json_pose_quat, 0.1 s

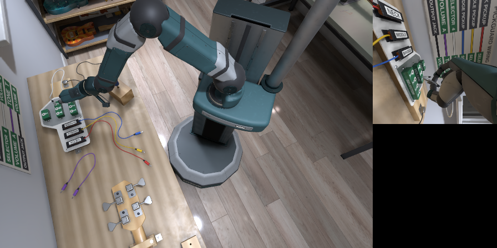R 264 -621 908, -21 -63 -75, 77 -58 27, 0, tips 18 35 107, 21 54 108, 7 45 63. Base. Camera 562 6 1712, -41 -12 -90, -35 94 3
{"arm": {"position": [0.264, -0.621, 0.908], "rotation": [0.263, 0.856, 0.376, -0.238], "gripper": 0.000, "thumb": [0.018, 0.035, 0.107], "index": [0.021, 0.054, 0.108], "middle": [0.007, 0.045, 0.063]}, "base": [0.000, 0.000, 0.000]}

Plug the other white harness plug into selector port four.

{"arm": {"position": [0.258, -0.637, 0.912], "rotation": [0.285, 0.819, 0.402, -0.294], "gripper": 0.001, "thumb": [0.019, 0.047, 0.100], "index": [0.021, 0.042, 0.100]}}
